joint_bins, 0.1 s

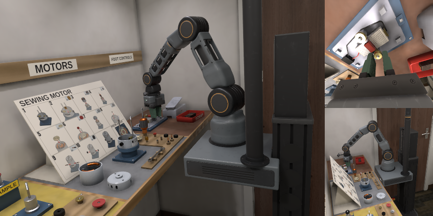R joints 17 19 113 0 47 8, 453 -121 912, 1 -1 -100, -41 -91 0, 21. Torso joints 452. Base. Camera -159 949 1230, 46 -86 -23, -89 -45 -10

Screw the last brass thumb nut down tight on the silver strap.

128 128 128 128 129 128 88 128 128 128 128
